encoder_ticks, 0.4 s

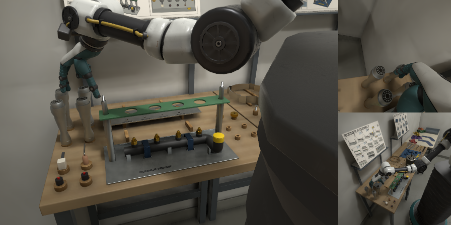R joints 37 0 63 0 -64 0, 644 -231 159, 0 1 -100, 100 0 0, 96, tips 15 -12 123, 23 105 124, 6 105 125, -10 40 66, -21 39 59. Torso joints 462. Base. Camera 134 210 393, 42 -79 -44, -89 -46 -2
2474,2050,2767,2053,1323,2045,96,15,-12,123,23,105,124,6,105,125,-10,40,66,-21,39,59,462,0,0,2048

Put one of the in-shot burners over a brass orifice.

2463,2047,2767,2045,1339,2053,77,15,5,124,24,91,125,6,95,125,-10,40,66,-21,39,59,462,0,0,2048
